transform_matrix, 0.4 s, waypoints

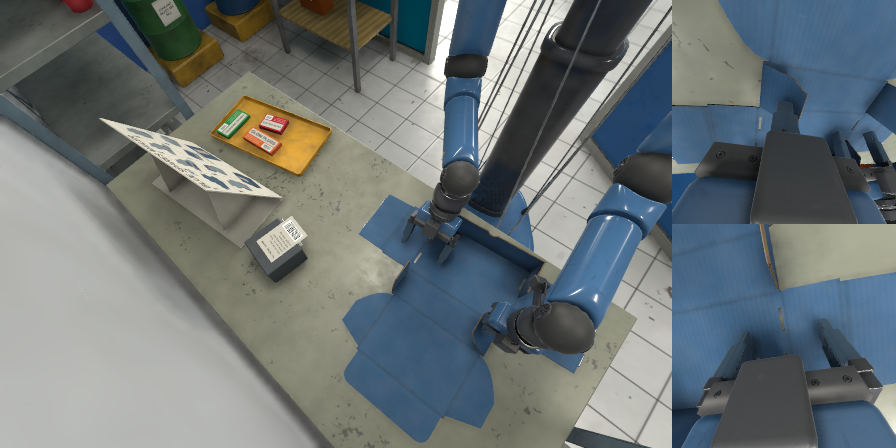R 476 -83 20, 44 -2 -90, -5 -100 0, 94. L 577 128 58, -1 -21 -98, -4 -98 21, 0. Base. Camera 791 -15 820, -28 -34 -90, -57 81 -13
right matrix: 0.897 -0.050 0.439 0.476 -0.045 -0.999 -0.021 -0.083 0.440 -0.001 -0.898 0.020; gripper: 0.094
left matrix: 0.999 -0.038 -0.008 0.577 -0.039 -0.977 -0.208 0.128 0.000 0.208 -0.978 0.058; gripper: 0.000
base: 0.000 0.000 0.000

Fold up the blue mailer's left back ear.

right matrix: 0.896 -0.052 0.440 0.474 -0.047 -0.999 -0.022 -0.085 0.441 -0.001 -0.898 0.003
left matrix: 0.999 -0.037 -0.008 0.579 -0.038 -0.991 -0.125 0.108 -0.003 0.125 -0.992 0.029; gripper: 0.001
